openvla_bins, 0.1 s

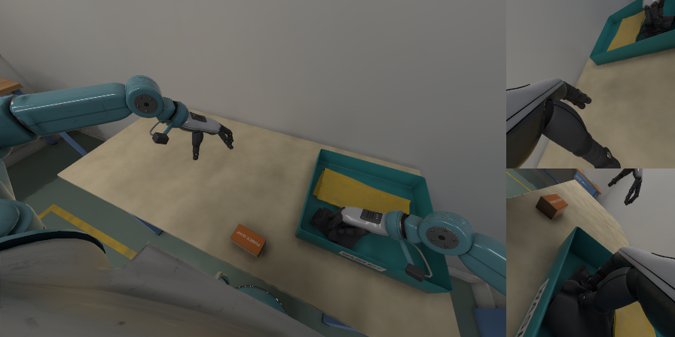R 258 181 507, -11 56 82, -77 -57 28, 0, tips 15 38 124, 16 58 126, 6 44 75. L -124 -57 528, 2 63 78, -90 35 -26, 96, tips 15 10 124, 21 -103 125, 4 -104 126. Base. Head 24 51. Camera 1346, 0 -64 -77

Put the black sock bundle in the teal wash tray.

128 128 128 128 128 128 0 128 130 128 128 126 128 128 128 128 128 128 128 128 128 128 255 128 128 128 128 128 128 128 128 128 128 128 128 128 128
